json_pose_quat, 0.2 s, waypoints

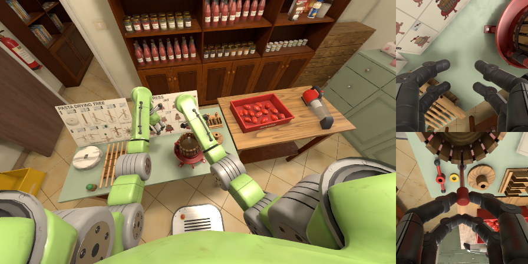R 512 -89 242, 4 -39 -92, 100 9 0, 11, tips 18 -12 146, 18 15 147, -18 4 146, -18 -5 145. L 581 198 209, 0 0 -100, -63 -78 0, 34, tips 19 25 146, 18 -25 147, -18 -25 146, -18 25 146. Base. Head -5 56. Camera 105 -6 857, 55 -5 -83, -10 -100 0
{"right": {"position": [0.512, -0.089, 0.242], "rotation": [0.147, 0.660, 0.725, -0.133], "gripper": 0.011, "thumb": [0.018, -0.012, 0.146], "index": [0.018, 0.015, 0.147], "middle": [-0.018, 0.004, 0.146], "ring": [-0.018, -0.005, 0.145]}, "left": {"position": [0.581, 0.198, 0.209], "rotation": [0.001, 0.943, -0.333, 0.001], "gripper": 0.034, "thumb": [0.019, 0.025, 0.146], "index": [0.018, -0.025, 0.147], "middle": [-0.018, -0.025, 0.146], "ring": [-0.018, 0.025, 0.146]}, "base": [0.000, 0.000, 0.000], "head": [-0.095, 0.979]}

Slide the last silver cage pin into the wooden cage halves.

{"right": {"position": [0.512, -0.089, 0.237], "rotation": [0.151, 0.659, 0.724, -0.138], "gripper": 0.000, "thumb": [0.018, 0.009, 0.137], "index": [0.018, -0.013, 0.132], "middle": [-0.018, -0.022, 0.130], "ring": [-0.018, 0.020, 0.130]}, "left": {"position": [0.581, 0.199, 0.209], "rotation": [0.004, 0.943, -0.334, 0.000], "index": [0.018, -0.024, 0.146]}, "base": [0.001, 0.000, 0.000], "head": [-0.092, 0.978]}
